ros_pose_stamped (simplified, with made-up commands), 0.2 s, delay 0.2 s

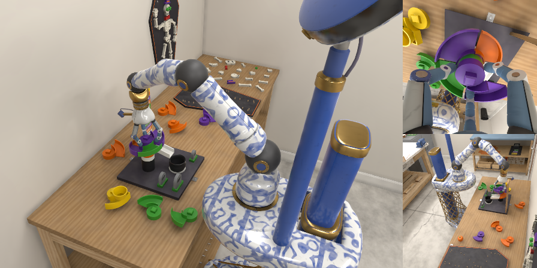R 543 -98 178, -12 2 -99, -29 -96 2, 60, tips 0 -37 146, 33 20 146, -32 19 146. Base. Camera -30 819 999, 28 -75 -59, -93 -38 5
pose: {position: {x: 0.5425, y: -0.0976, z: 0.1784}, orientation: {x: -0.987, y: 0.147, z: 0.062, w: 0.000}}
gripper: {position: 0.0597}
thumb: {thumb_x: 0.0000, thumb_y: -0.0374, thumb_z: 0.1459}
index: {index_x: 0.0331, index_y: 0.0195, index_z: 0.1464}
middle: {middle_x: -0.0322, middle_y: 0.0194, middle_z: 0.1461}
base: {forward: 0.0000, left: 0.0000, turn_left: 0.000}

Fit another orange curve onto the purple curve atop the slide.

pose: {position: {x: 0.5451, y: -0.0985, z: 0.1995}, orientation: {x: -0.987, y: 0.150, z: 0.061, w: -0.001}}
gripper: {position: 0.0744}
thumb: {thumb_x: 0.0000, thumb_y: -0.0452, thumb_z: 0.1459}
index: {index_x: 0.0392, index_y: 0.0231, index_z: 0.1464}
middle: {middle_x: -0.0386, middle_y: 0.0230, middle_z: 0.1461}
